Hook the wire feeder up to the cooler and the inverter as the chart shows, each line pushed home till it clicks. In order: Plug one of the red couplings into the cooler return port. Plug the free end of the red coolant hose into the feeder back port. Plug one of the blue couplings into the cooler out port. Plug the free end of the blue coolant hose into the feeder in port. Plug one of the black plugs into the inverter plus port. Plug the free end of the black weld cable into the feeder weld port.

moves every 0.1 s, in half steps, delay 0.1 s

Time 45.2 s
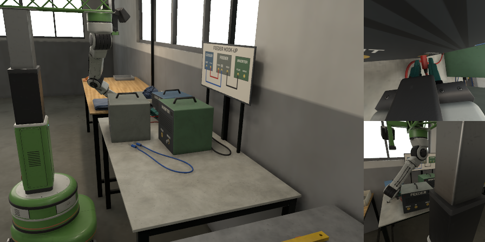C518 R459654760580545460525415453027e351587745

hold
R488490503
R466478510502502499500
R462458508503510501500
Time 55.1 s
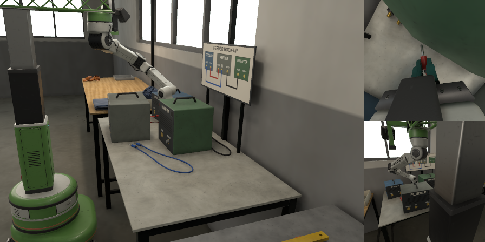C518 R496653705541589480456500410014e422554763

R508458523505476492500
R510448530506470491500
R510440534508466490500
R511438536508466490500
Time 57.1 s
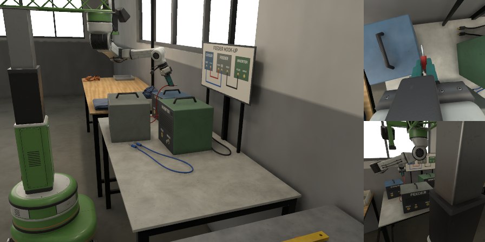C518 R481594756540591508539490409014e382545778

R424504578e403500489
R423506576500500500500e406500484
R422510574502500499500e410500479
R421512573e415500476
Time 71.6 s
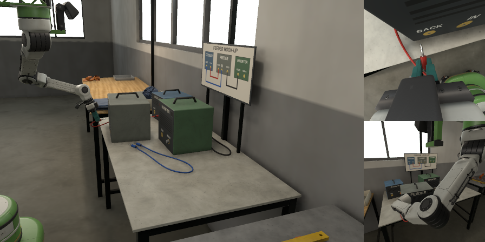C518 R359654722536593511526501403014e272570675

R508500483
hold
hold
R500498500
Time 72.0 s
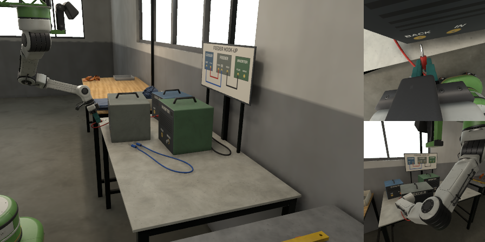C518 R361654717536593511529500404014e271571674

R500498500499500503500
R503498501498500508500
R506500501495500515500
R507500503495500518500
R506500501494500520500
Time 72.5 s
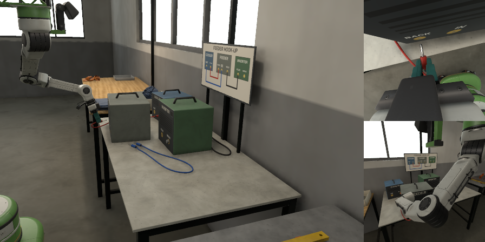C518 R362654717531595509529500404014e274570678

R506498501494500520500
R506498501495500518500
R508498502496500512500
R511500502
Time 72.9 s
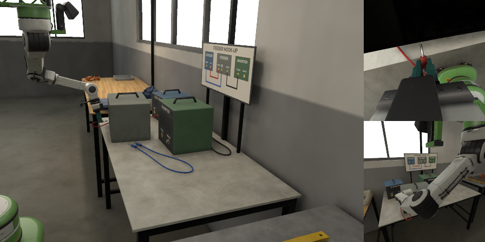C518 R363654718517598505528500404014e282567685

R511500502
R511500502
R511498502
R511498502
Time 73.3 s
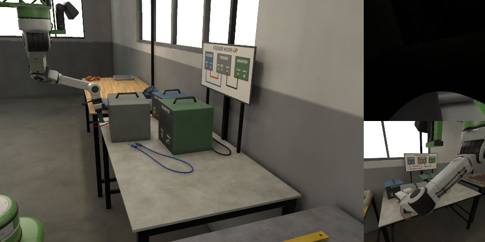C518 R365654718515599505528500404014e285567686

R511500502
R511500502
R508500502
hold
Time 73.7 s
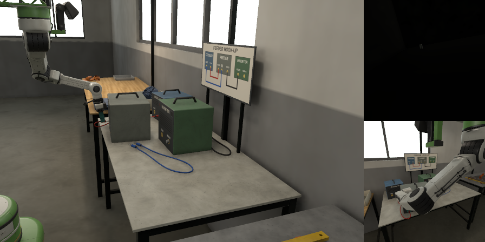C518 R367654719515599505528500404014e287567687

R504500500500500500500
hold
hold
R502500499501500494500
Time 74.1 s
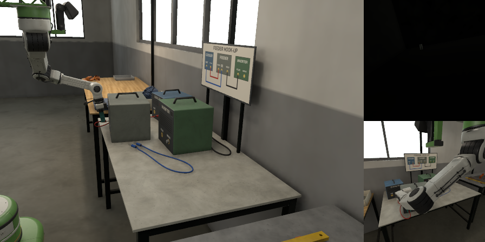C518 R368654719514599505529500404014e287567688

R502502499503500491500
R502500499506500484500
R502498499506500477500
R502496499505500475500
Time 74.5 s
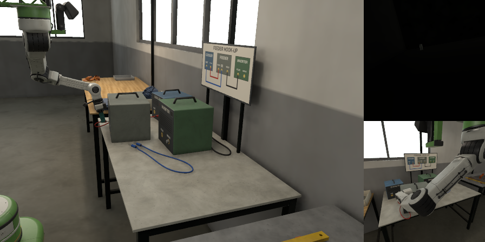C518 R368655719521598507529501404014e284569685

R500494500506500477500
R500496500505500482500
R502498499504500488500
hold
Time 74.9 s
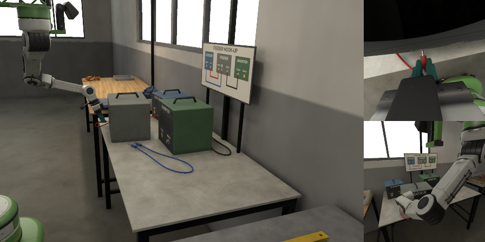C518 R368654719536593511529500404015e277572677

R502498499499500503500
R500498500497500507500e508488516
Re507490515
R500500500499500503500
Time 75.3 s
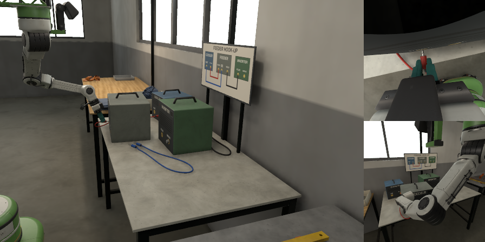C518 R368654719535593511529500404015e278572678

R500502500499500503500
hold
hold
hold
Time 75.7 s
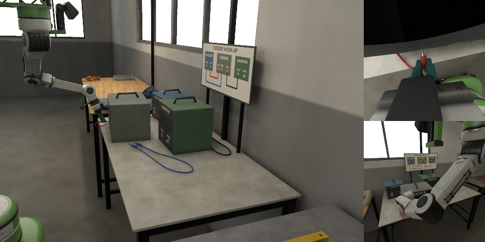C518 R368654719534593511529500404015e278571679

R503500501
R506500501499500503500
R511500502
R514500503
R514500503
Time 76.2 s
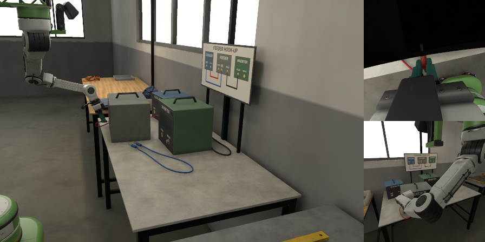C518 R369654720533594510529500404015e279571680

R517500504
R519500504
R522500505501500497500
R526500507
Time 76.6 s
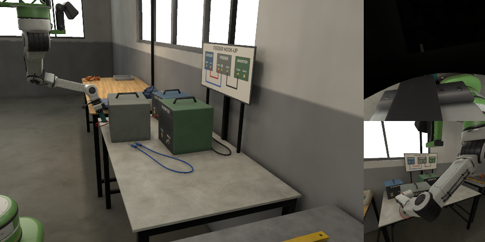C518 R370654720531594510529500404015e281571681

R523500506
R519500504
hold
hold
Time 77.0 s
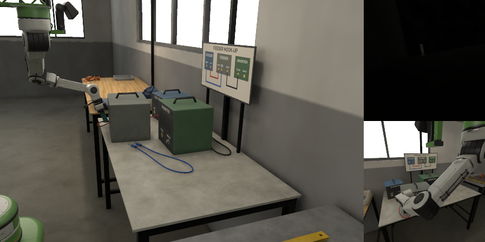C518 R372654721531595509529500404015e283571682

R504500500
R498500497
R495500496
hold
hold
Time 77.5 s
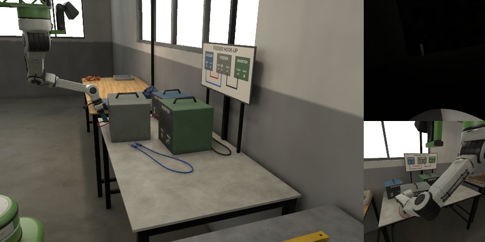C518 R372654721533594511529501404015e282571681

R500498500500500500500
hold
hold
hold
R499500498500500500517
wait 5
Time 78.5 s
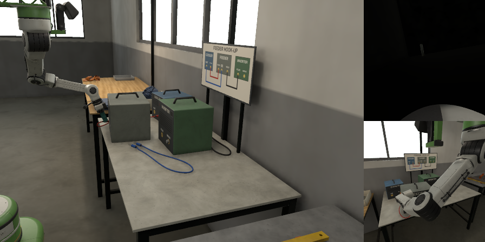C518 R372654721533594511529501404015e282571681

hold
hold
R496492498
R488474493
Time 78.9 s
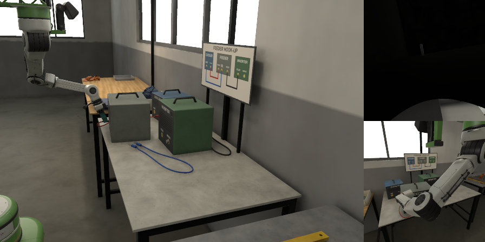C518 R372654720533594511529501404032e282571681

R483462478498494501500
R490466447497484502500
R497476418497476502500
R504484402497472502500
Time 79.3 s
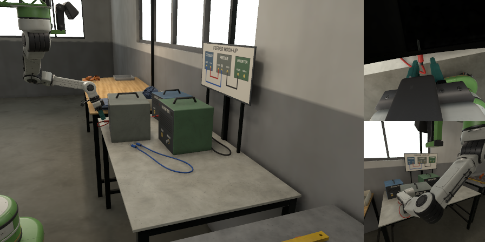C518 R369648715532594511534500406032e276570679

R506490399497470502500
R507492397497468502500
R510492398497468502500
R512492397496468500500
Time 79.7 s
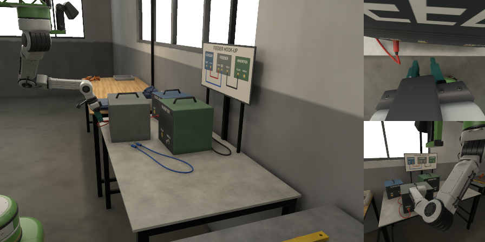C518 R370645693528595516554499416032e273576670

R516494396496468500500
R520494399496468500500
R526494400496466500500
R531494401496466500500
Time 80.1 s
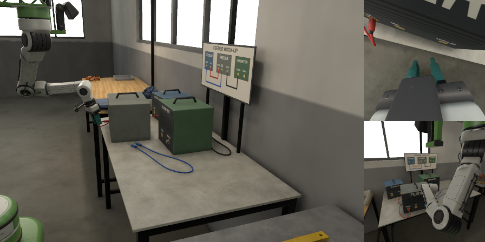C518 R373643671523595520572496431032e276586660

R538496404497466499500e559556448
R548498412499464498500e568556444
R560502423500464496500e578552444
R572508439503466493500e588544462
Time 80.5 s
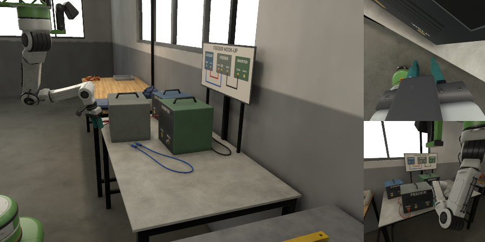C518 R381643651519595523588494453032e288598649

R582512457505466492500e592538462
R590516477508466490500e592534443
R597520495511466491500e591530427
R599524505512468492500e593524416
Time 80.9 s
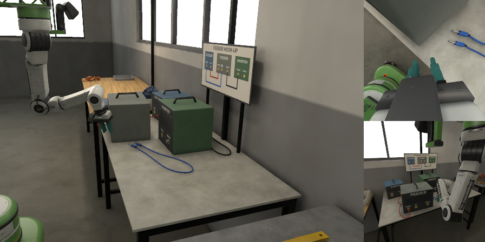C518 R399645641517594531597490477032e307607639

R593522511510468493500
R580516513507470496500
R563512509505476497500
R542506506503482498500
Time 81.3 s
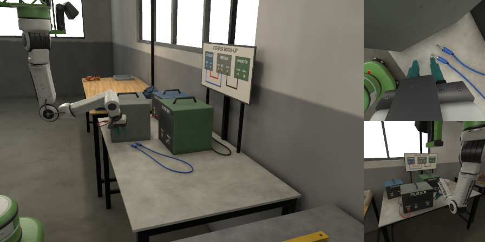C518 R418650642512591540599487500032e327610620

R525502505502490499500
R509502503
hold
R500500500
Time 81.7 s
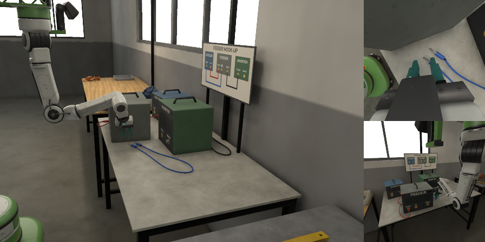C518 R425651643508590542599487509032e335609612

hold
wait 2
R501500502
hold
R501500502
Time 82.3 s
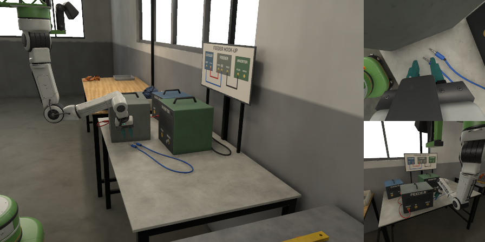C518 R425651643509590543599486508032e335609612

hold
hold
R503502498501492502500
R507504496501484502500
R508506495500476504500
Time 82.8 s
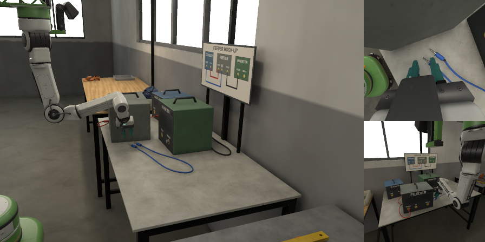C518 R425651643507590543598487512032e336609611

R509508496500470504500e547486470
R513510494499468506500e551482469
R513512494499466506500e555480467
R515512490499466506500e558476467
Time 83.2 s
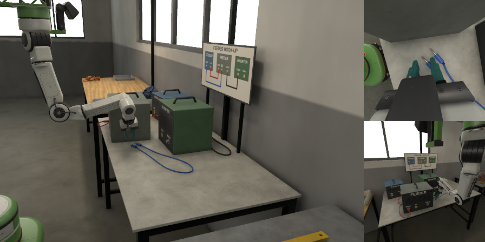C518 R428654642494590543594491534032e346606604

R513510491499466506500e558474472
R513510491499466506500e557472477
R515512490499466506500e557470485
R515510490498464504500
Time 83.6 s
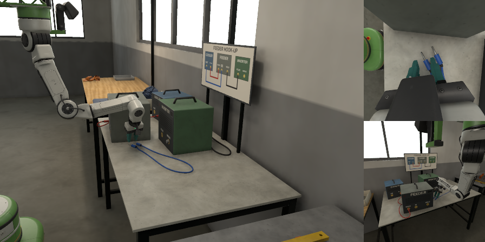C518 R431656640479590538582495557032e358601598

R515510490498466504500
R514508489498468504500
R511510491497472502500
R505520497497480502500
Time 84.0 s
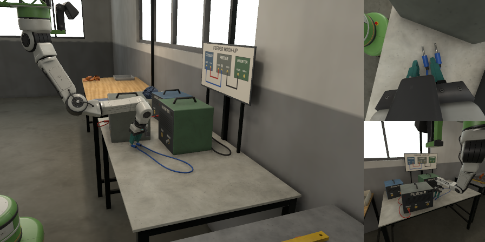C518 R434659638467590530566499575032e371594596

R498530501498488501500
R495530503
R493526504
R495516503500500500500
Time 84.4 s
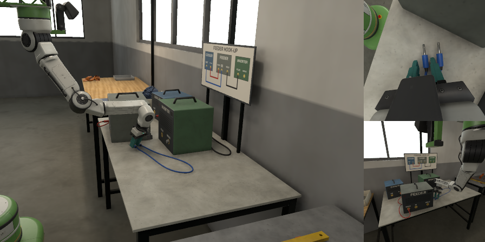C518 R434664638464590526560500580032e375591598

hold
hold
R498500501500500500469
hold
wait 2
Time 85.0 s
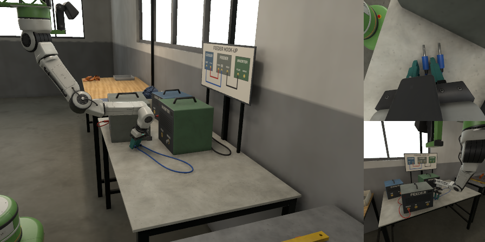C518 R433666639464590526559500580030e375591599

hold
hold
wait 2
R500496500
R500482500e496504500
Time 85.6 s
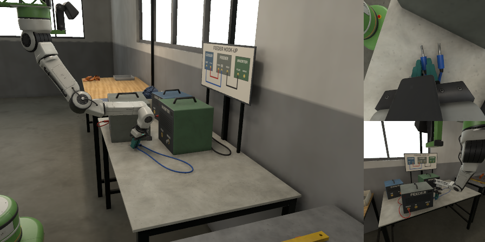C518 R433666639464590526559500580015e375591599

R500464500500502500500e491506497
R502454499500508500500
R503450501500514500500
R501460502500514500500e493500478
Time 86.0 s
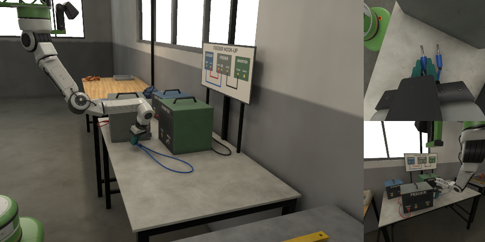C518 R433660639465590527562500579015e373592597

R498472501500510500500e499496479
R500486500e500496488
Re501500497
hold
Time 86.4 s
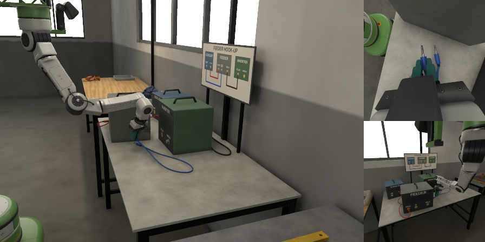C518 R433653639468590530567500574015e372592594

hold
R499486498501506494500
R495474496503512491500
R490462495505520485500
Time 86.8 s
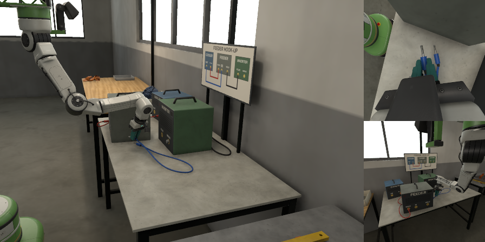C518 R433652639469590530568499573015e370593593

R488454493504524481500
R487448494505526478500e425540513
R488446493504528476500
R487444492502528477500
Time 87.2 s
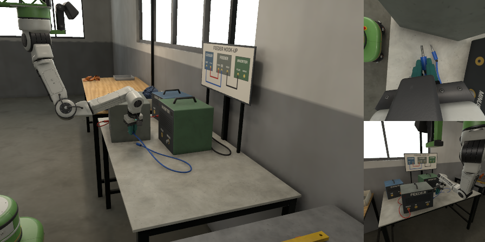C518 R431643637488592537579486560015e356600593

R488444489502528477500
R489446490499528477500
R489446490498528478500
R489450490499526479500
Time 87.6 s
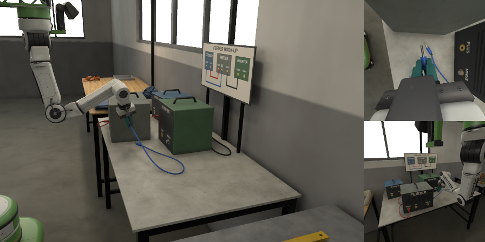C518 R429631635513592538586470542015e342607601

R492458491498524482500
R493470493499518487500
R494480494497512492500
R498488497
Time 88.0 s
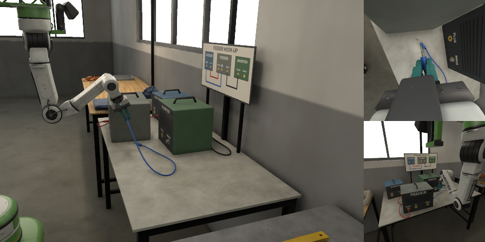C518 R427622633531589533587459527015e333610611

R500496500499502498500
hold
hold
hold
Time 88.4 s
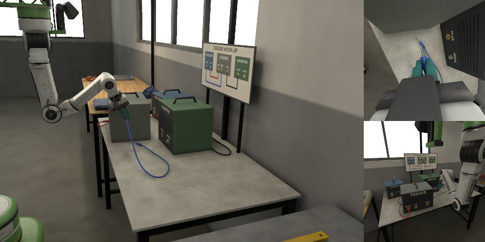C518 R426620633534589532587458525015e332610613

B494502500
B482505500
B469508500
B457510500
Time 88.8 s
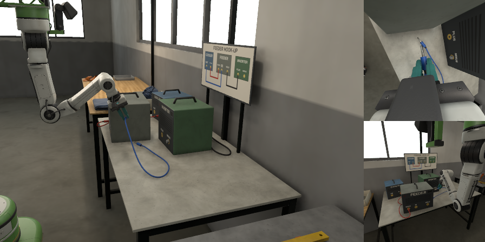C518 R423621633534589532587458525015e329610612

B450512500
B448513501
B450512501
B456511500
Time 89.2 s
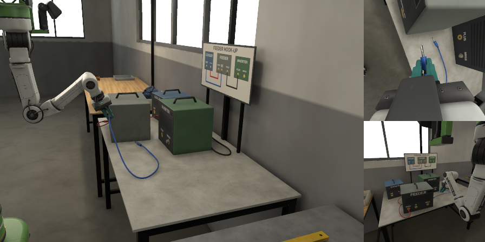C518 R401620630534589532587458525015e307610610

B467508500
B480505500
B492503500
B499506500
